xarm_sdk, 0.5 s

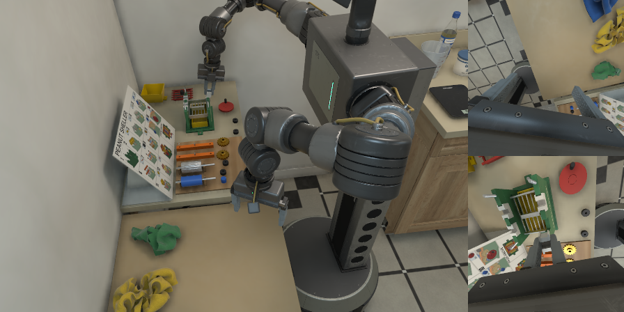R 459 -440 173, 19 -1 -98, -98 6 -19, 18. L 400 339 314, 1 0 -100, 84 -54 1, 110. Base. Camera 508 874 1059, -7 -71 -70, -99 16 -6
right.set_servo_cartesian([458.7, -440.3, 173.3, -168.8, 0.2, -93.6])
right.set_gripper_position(141)
left.set_servo_cartesian([399.9, 339.3, 313.7, 179.7, -0.1, 57.4])
left.set_gripper_position(850)
base.move(0.0, 0.0, 0.0)

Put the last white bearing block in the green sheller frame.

right.set_servo_cartesian([462.1, -452.4, 135.1, -167.9, 0.0, -93.6])
right.set_gripper_position(2)
left.set_servo_cartesian([400.5, 339.7, 313.4, 179.7, -0.1, 57.4])
